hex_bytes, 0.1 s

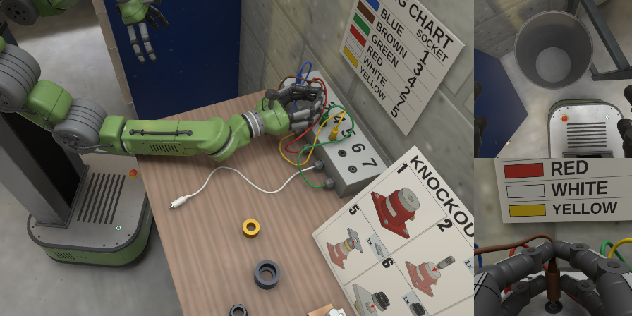R 196 665 616, 89 -4 45, 45 1 -89, 0, tips 17 -5 147, 18 6 147, -18 12 146, -18 -12 146. L -228 769 930, 34 94 -4, -14 1 -99, 126, tips 18 74 147, 18 -74 147, -18 -74 147, -18 74 147. Camera 777, 2 83 56, 100 -2 0

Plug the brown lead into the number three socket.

7E67F87F6800800800FFF800800800800800800800800800800800800800800800800800800000800800800800800800800800800800800800
